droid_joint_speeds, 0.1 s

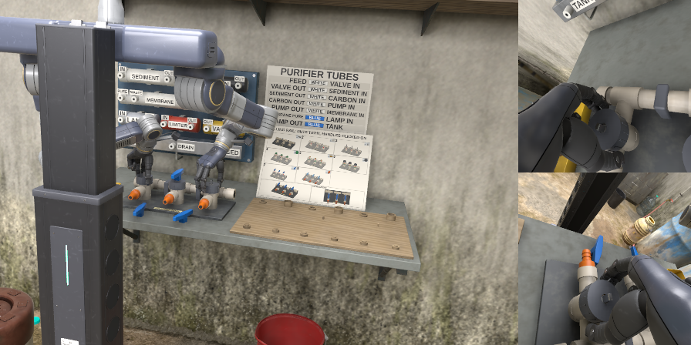R joints 18 70 -88 43 105 -99 -126, 492 -122 88, 0 1 -100, -88 47 1, 64, tips 15 7 124, 24 86 125, 6 86 125, -10 40 66, -21 39 59. L joints 21 28 -62 94 -12 -101 79, 489 127 86, 1 -1 -100, -75 -67 0, 65, tips 15 -7 125, 23 -86 125, 7 -86 125, -10 -40 66, -22 -39 59. Torso joints 642. Base. Camera -1055 -599 582, 95 19 -26, 21 -97 7

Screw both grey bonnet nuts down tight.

[-0.03, 0.01, -0.01, 0.04, -0.12, -0.06, -0.28, 0.33, 0.000, 0.000, 0.000, 0.000, 0.000, 0.000, 0.000, 0.000, 0.000, 0.000, 0.000, 0.000, 0.000, 0.000, 0.000, -0.20, 0.08, 0.13, -0.13, 0.01, -0.22, 0.36, 0.32, 0.000, 0.000, 0.000, 0.000, 0.000, 0.000, 0.000, 0.000, 0.000, 0.000, 0.000, 0.000, 0.000, 0.000, 0.000, 0.000, 0.000, 0.000, 0.00]
